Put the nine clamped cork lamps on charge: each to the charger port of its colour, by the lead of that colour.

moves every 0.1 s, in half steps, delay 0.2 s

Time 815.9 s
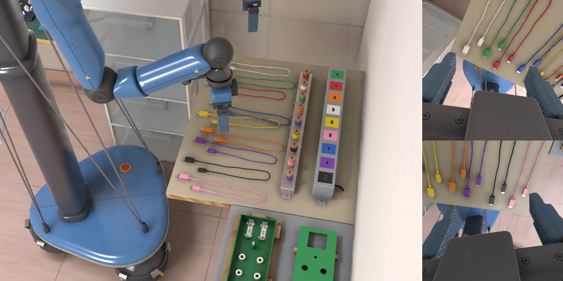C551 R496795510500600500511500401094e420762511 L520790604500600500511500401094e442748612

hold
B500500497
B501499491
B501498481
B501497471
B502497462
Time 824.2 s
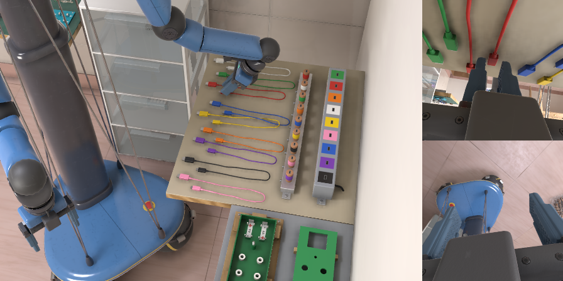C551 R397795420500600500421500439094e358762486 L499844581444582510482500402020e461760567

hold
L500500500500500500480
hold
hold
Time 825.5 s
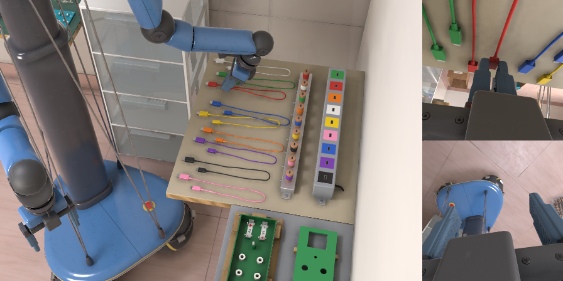C551 R397795420500600500421500439094e358762486 L500839581455589508481500402011e453761567

L572450508490500451500
L587454510490502451500
L596462510490502451500
L603468511489500450500
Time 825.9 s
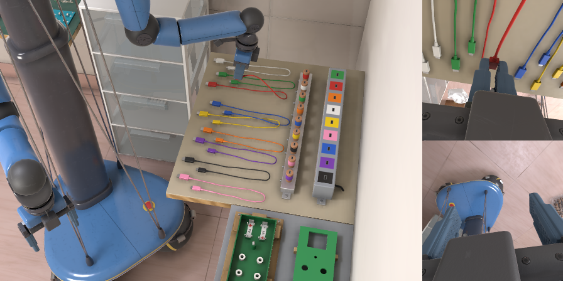C551 R396795420500600500421500439094e358762486 L513828583489599502480499402011e442763566

L605472512489500450500
L608478513489500450500
L603488511489502450500
L600494510489502450500
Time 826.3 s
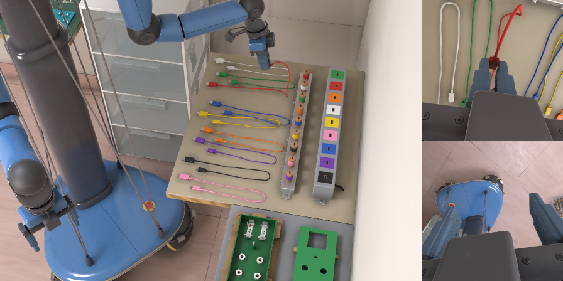C551 R397795420500600500421500439094e358762486 L535821586526596494480499402011e443763566

L589502511489500450500
L579508509489500450500
L561514507488502452500
L540516505491502458500
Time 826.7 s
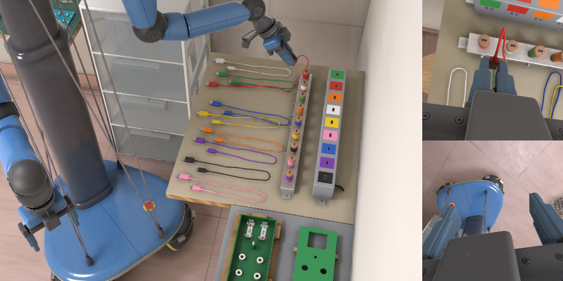C551 R397795420500600500421500439094e358762486 L556820588559579486478499402011e447762568

L525520506494500468500
L512522503496498482500
L505516502498498492500
L502508499
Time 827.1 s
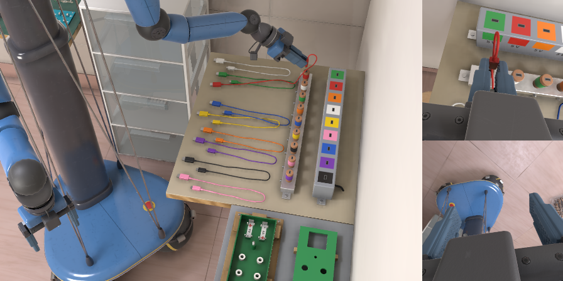C551 R396795420500600500421500439094e358762486 L565824589579559482478500403011e449762570

hold
hold
hold
L498506501
L500514500
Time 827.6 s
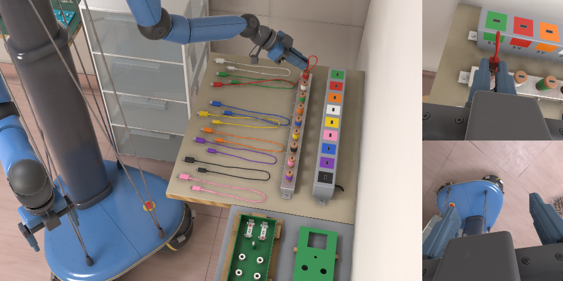C551 R397795420500600500421500439094e358762486 L565825589580558482478500402011e450762571

L501514502
L500512500
L500514500
L500518500
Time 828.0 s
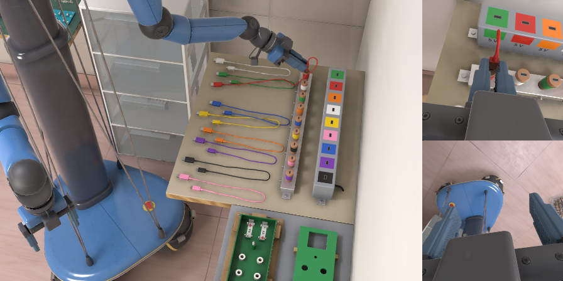C551 R397795420500600500421500439094e358762486 L565828590580558482478500402011e451762571

L500516500
hold
hold
L499516498
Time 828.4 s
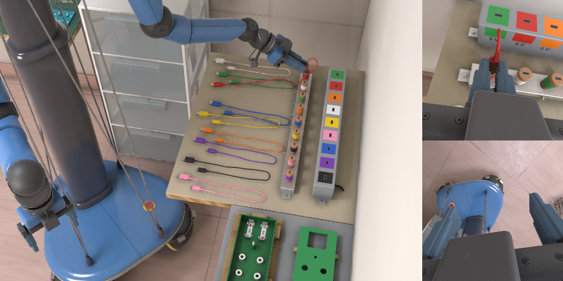C551 R396795420500600500421500439094e358762486 L565829590581556482478500402011e452761572

L499520498
L499524498
L499528498
L499530498
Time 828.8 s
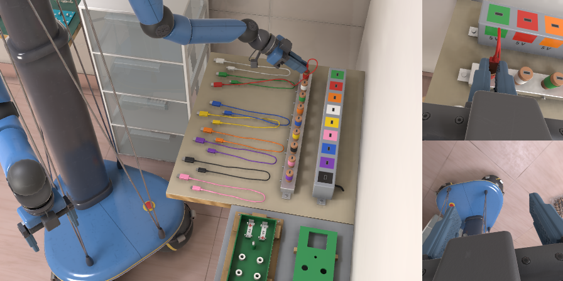C551 R396795420500600500421500439094e358762486 L565830590581556482478500402011e453761572

L499528498
L499514498
L499500498
L499496498
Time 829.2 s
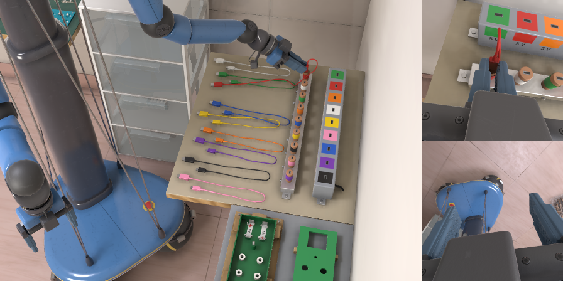C551 R396795420501600500421500439094e358762486 L565830590582555482478500402011e453761572

hold
hold
hold
hold
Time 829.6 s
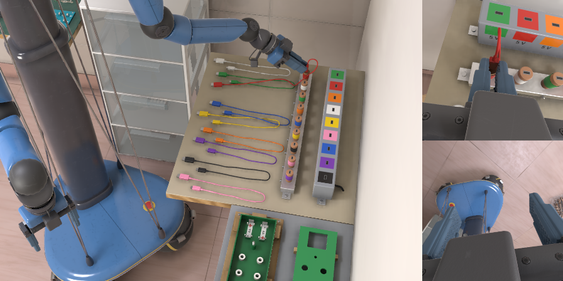C551 R397795420500600500421500439094e358762486 L565830590580558482478500402011e452762571

L500500500
hold
hold
hold
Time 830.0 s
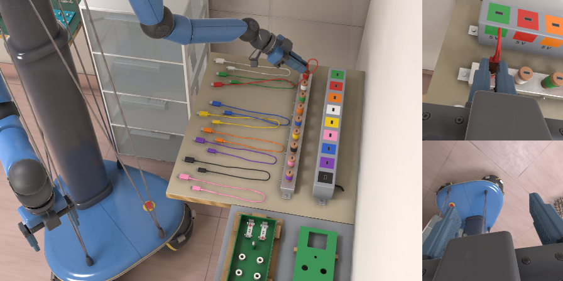C551 R397795420500600500421500439094e358762486 L565830590580558482478500402011e452761571

L499500498500500500515
hold
hold
hold
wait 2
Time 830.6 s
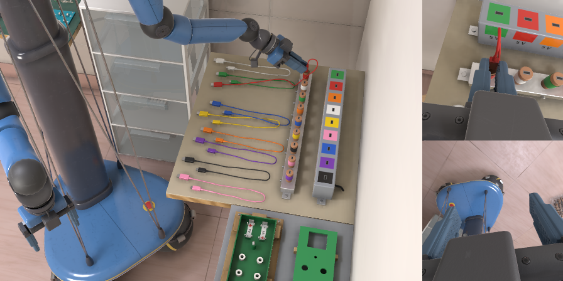C551 R397795420500600500421500439094e358762486 L565830590580558482478500402016e452761571

L495494503
L480482505
L468472506501500506500
L462468505502498523500
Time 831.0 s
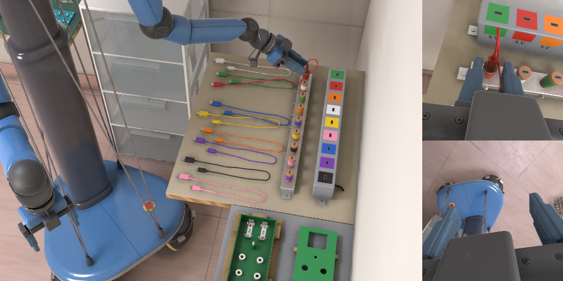C551 R397795420500600500421500439094e358762486 L564829590580558482478500402026e451761571

L459466506505496539500
L452466505507496548500
L440470504507494552500
L428478503509494556500
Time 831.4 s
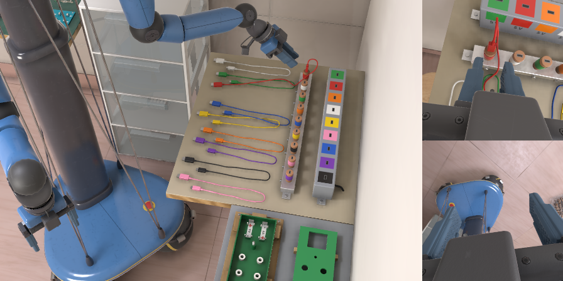C551 R396795420500600500421500439094e358762486 L555822591566573485480498402026e445762568

L417484502509494556500
L407494500509494556500
L399506497507494557500
L395518494506494555500
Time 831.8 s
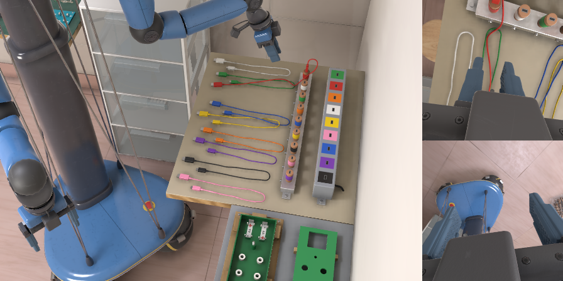C551 R397795420500600500421500439094e358762486 L541817591538592492485497401026e445763568

L395530494506496555500
L400542494507496557500
L416548496508496554500
L438548496507496548500
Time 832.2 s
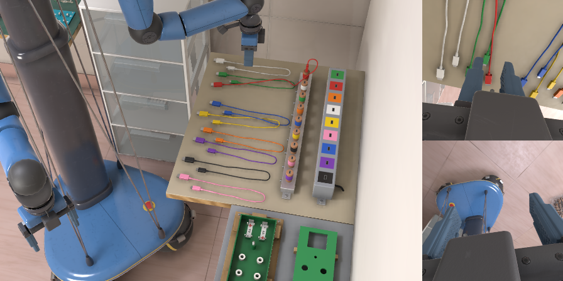C551 R396795420500600500421500439094e358762486 L519821590498600498491498400026e444763567

L461544497505496538500
L481534498502498528500
L494522501502498519500
L498508501
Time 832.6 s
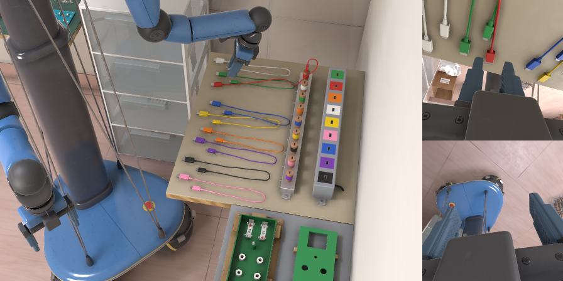C551 R397795420500600500421500439094e358762486 L504832590462592502495500400026e450762568

hold
hold
hold
L480516500499500507497
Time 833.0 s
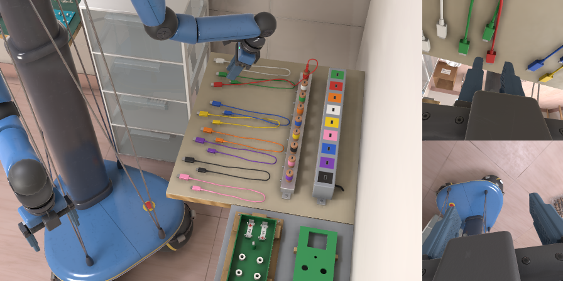C551 R397795420500600500421500439094e358762486 L504834590456590502496501400026e455761569

L461532503501498515500
L458538505500496520500
L464536504500494520500
L474530501500496513500
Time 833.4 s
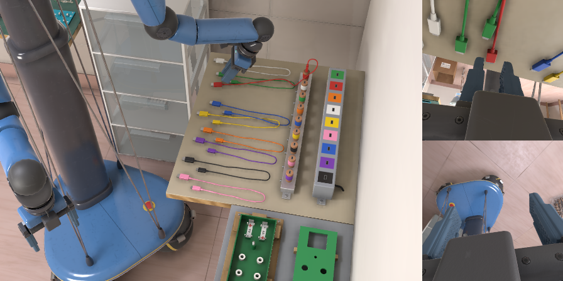C551 R396795420500600500421500439094e358762486 L500837590451587502496500400024e455761569

L485522501
L494512501
hold
L500500500
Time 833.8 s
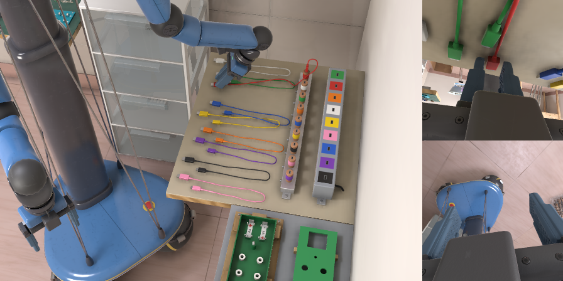C551 R397795420500600500421500439094e358762486 L494845590443582500499500400023e459760571

hold
L500500500500500500477
hold
hold
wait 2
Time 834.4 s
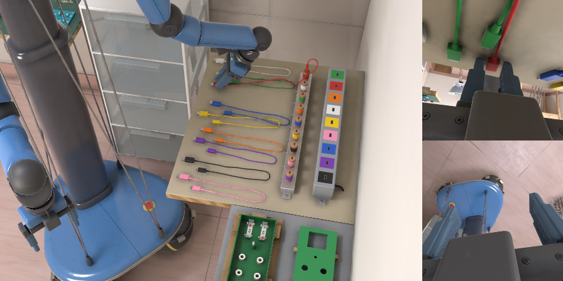C551 R397795420500600500421500439094e358762486 L494845590443582501499500400023e459760571

hold
L500496500
L502482499498502492500
L504462500499502483500
L515444499496502473500
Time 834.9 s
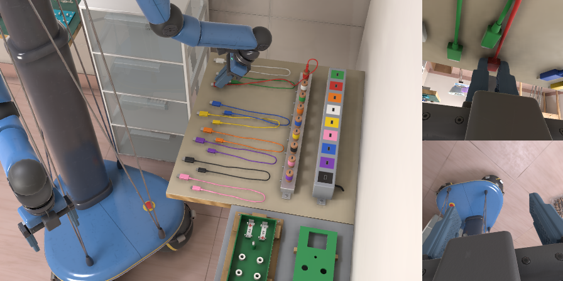C551 R397795420500600500421500439094e358762486 L494844590443582501499500400015e459760571

L530432497495504467500
L552428497495504462500
L572430501495504461500
L587438505495504461500
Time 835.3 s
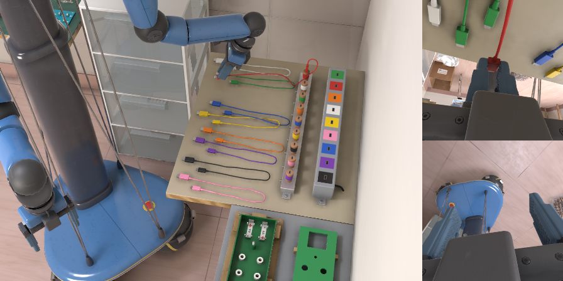C551 R396795420500600500421500439094e358762486 L497833590460592500496498400015e447762568

L596448507495504461500
L604454508495504462500
L604460508496504464500
L605468506496504464500
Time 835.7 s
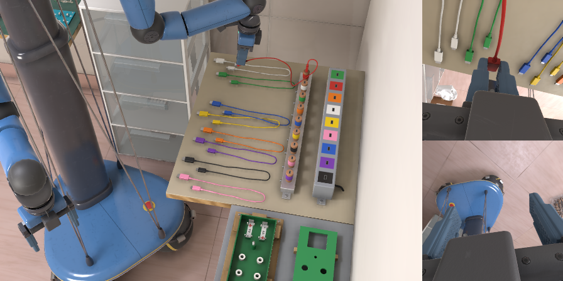C551 R396795420500600500421500439094e358762486 L515820591488599497492496400015e446762568

L606474500496504464500
L609478497494504463500
L611484492494504463500
L610490485495504462500
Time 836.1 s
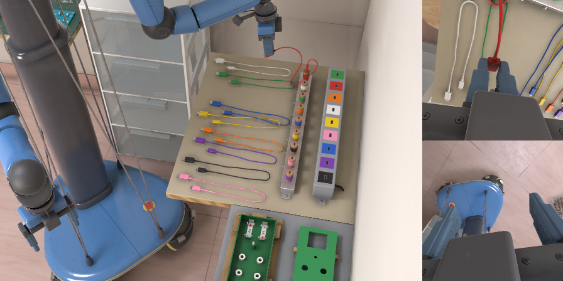C551 R396795420500600500421500439094e358762486 L538812592515599494488496401015e454761571

L608496475496504460500
L604502466495504458500
L597510456495504456500
L588522443494504454500
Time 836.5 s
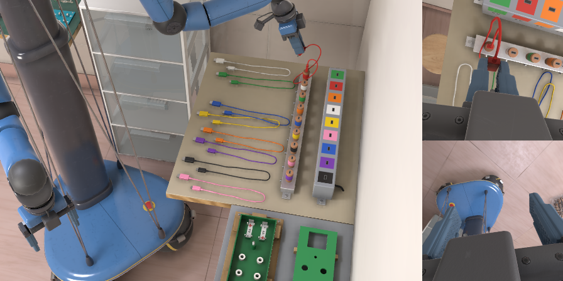C551 R397795420500600500421500439094e358762486 L563810589541590490484496401015e462759572

L574534436493506452500
L550540443494506454500
L530540455495504462500
L512540474498500477500
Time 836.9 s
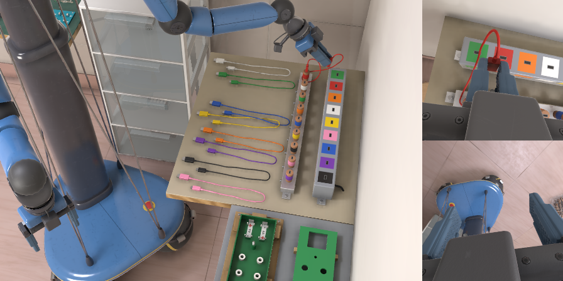C551 R396795420500600500421500439094e358762486 L582814578568571484479498402015e465758571

L505534487
L499520494
hold
hold
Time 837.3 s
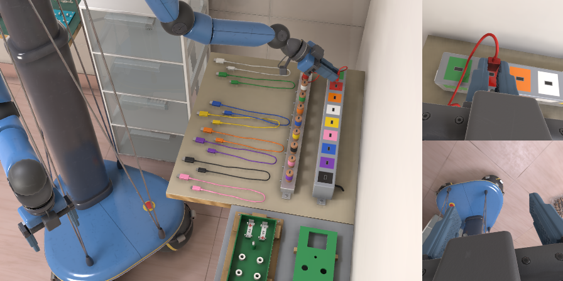C551 R397795420500600500421500439094e358762486 L587822571580557482478500402015e467757570

hold
L500506500
L500512500
L500514500
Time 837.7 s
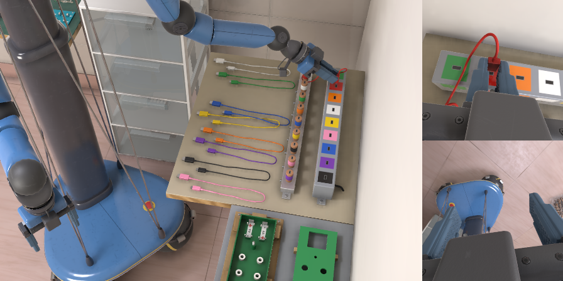C551 R397795420500600500421500439094e358762486 L587823571580557482478500402015e468757570

L500512500
L500514500
L500516500
L500514500
